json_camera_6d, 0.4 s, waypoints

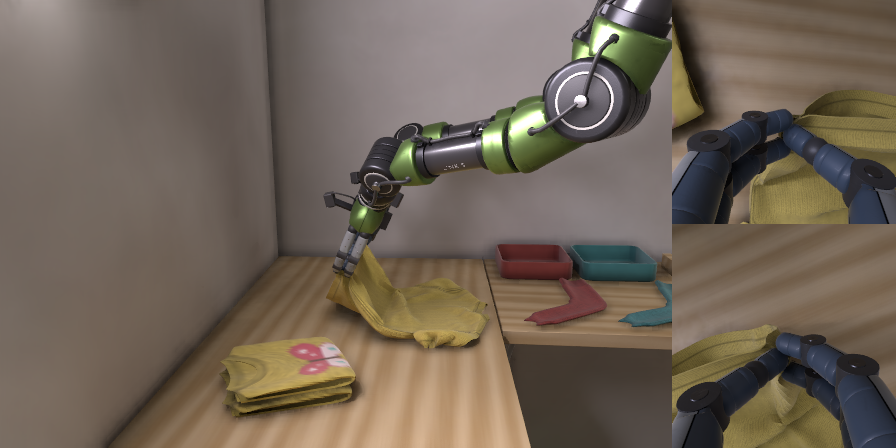R 56 31 1335, -37 87 34, 45 -15 88, 0, tips 0 -6 144, 12 3 147, -12 4 145. L 15 81 1125, -36 87 33, 19 -28 94, 0, tips 0 8 144, 12 -2 146, -12 -1 145. Base. Camera 467, -3 -97 -23
{"right": {"position": [0.056, 0.031, 1.335], "rotation": [-0.810, -0.478, 0.339, 0.454, -0.146, 0.879], "gripper": 0.000, "thumb": [0.000, -0.006, 0.144], "index": [0.012, 0.003, 0.147], "middle": [-0.012, 0.004, 0.145]}, "left": {"position": [0.015, 0.081, 1.125], "rotation": [-0.911, -0.406, 0.067, 0.194, -0.280, 0.940], "gripper": 0.000, "thumb": [0.000, 0.008, 0.144], "index": [0.012, -0.002, 0.146], "middle": [-0.012, -0.001, 0.145]}, "base": [0.000, 0.000, 0.000]}

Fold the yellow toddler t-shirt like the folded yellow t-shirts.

{"right": {"position": [0.056, 0.031, 1.335], "rotation": [-0.810, -0.478, 0.339, 0.454, -0.146, 0.879], "gripper": 0.001, "thumb": [0.000, 0.022, 0.126], "index": [0.012, -0.021, 0.133], "middle": [-0.012, -0.016, 0.134]}, "left": {"position": [0.015, 0.080, 1.125], "rotation": [-0.912, -0.405, 0.066, 0.193, -0.280, 0.940], "gripper": 0.000, "thumb": [0.000, -0.019, 0.127], "index": [0.012, 0.020, 0.133], "middle": [-0.012, 0.018, 0.134]}, "base": [0.000, 0.000, 0.000]}
